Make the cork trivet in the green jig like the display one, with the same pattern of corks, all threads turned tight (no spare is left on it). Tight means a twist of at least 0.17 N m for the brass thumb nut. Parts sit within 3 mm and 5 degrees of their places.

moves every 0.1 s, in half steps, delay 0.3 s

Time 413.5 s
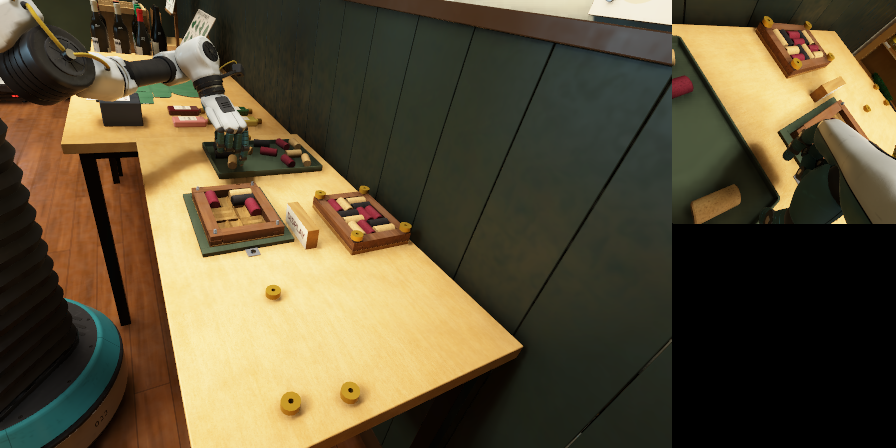C533 R449593466494600503585507447039t515510624i514584625m506544574r490541565l478539560e389542411

R496502598499468492500
R498508561500480494500
R500516528503490497500
R499514507
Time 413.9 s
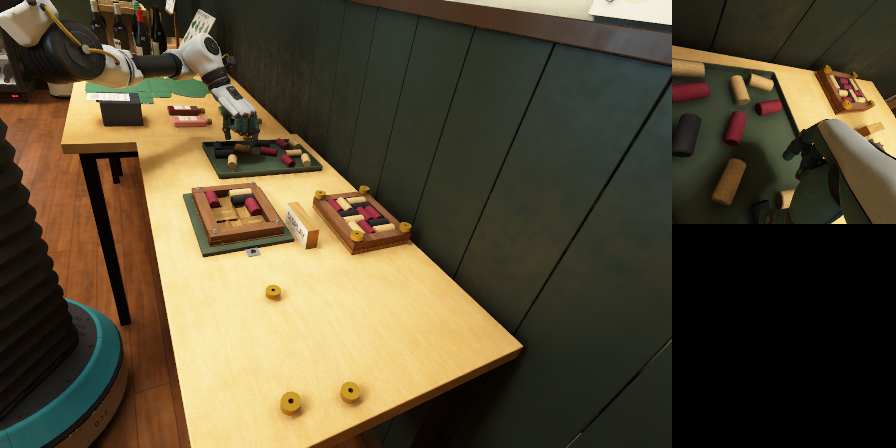C533 R449593492498600500596501473039t515510624i514584625m506544574r490541565l478539560e382539432

R498508499
hold
hold
hold
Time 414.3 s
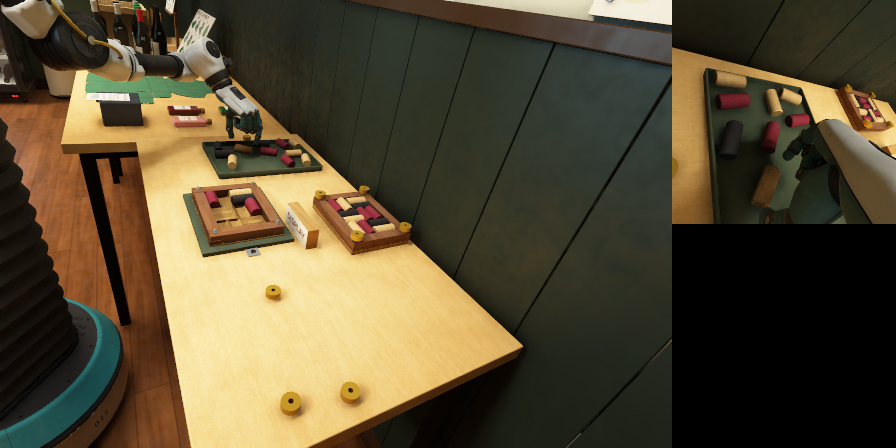C533 R449596498500600500598500479039t515510624i514584625m506544574r490541565l478539560e381538435

R498514499t500510500i501489500
R498530496498500499500t500503500i501496500
R498528496t500510499i501490499m500500498r500500498l500500498
R498510499t500503500i500495500m500500501r500500501l501500500
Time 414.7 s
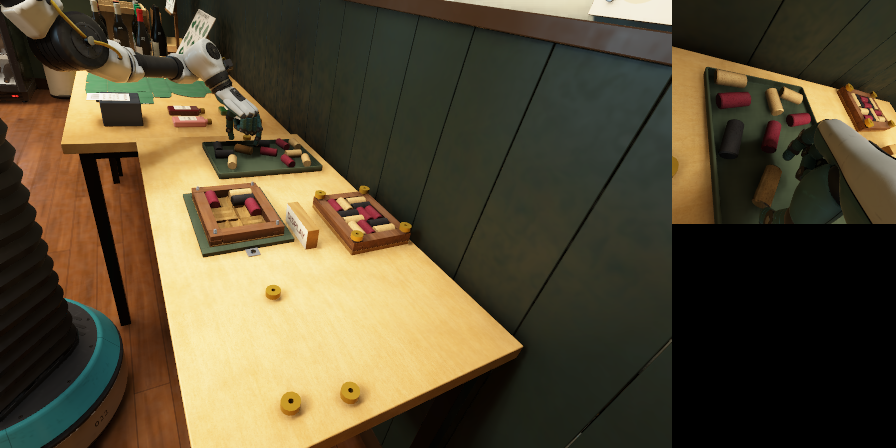C533 R449597498500600500598500479036t515512624i515582626m506544574r490541565l478539560e381538435

Rt500499500i500499500m500500501
Rt501506499i501493499m500499500r500500501l501500500
Rt501514498i501485497m500500497r500500497l500500497
Rt502520496i502481496
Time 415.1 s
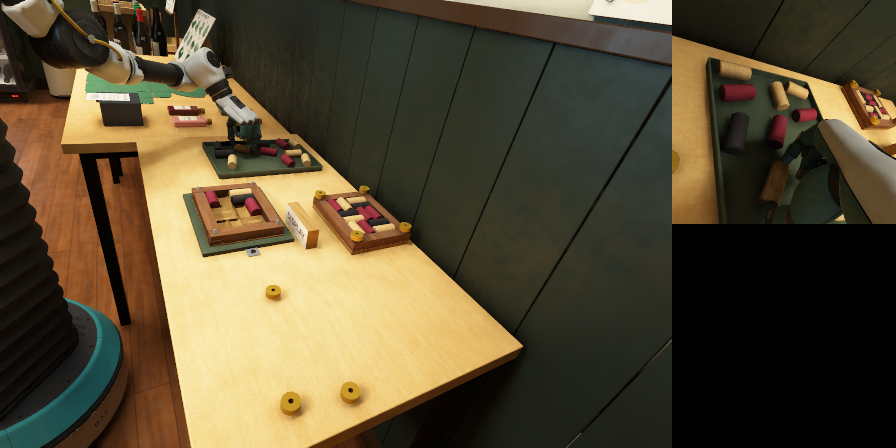C533 R449601498501600500598499479029t515516624i515576626m506544574r490540566l479539559e380537437

Rm500500497r500500497l501500497
R497494497t501521496i502480496m500500497r500500497l501501497
R497472497m500500497
R498448496m500500497r500500497l500500498
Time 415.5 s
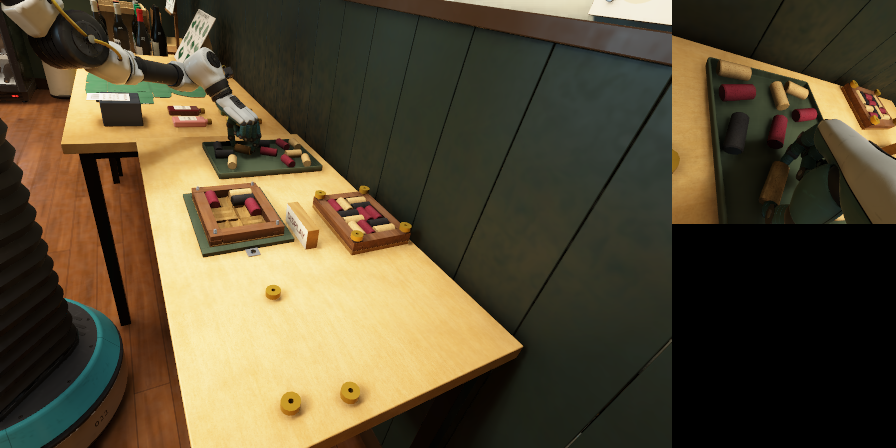C533 R449601498501600500598499479027t515517624i515575625m506544571r490540563l479539557e380537437

R503436484502504501500m500500497r500500497l500500498
R502446463500512503500
R503466422500524506500m500500497r500501498l500501498
R507482386502538507500
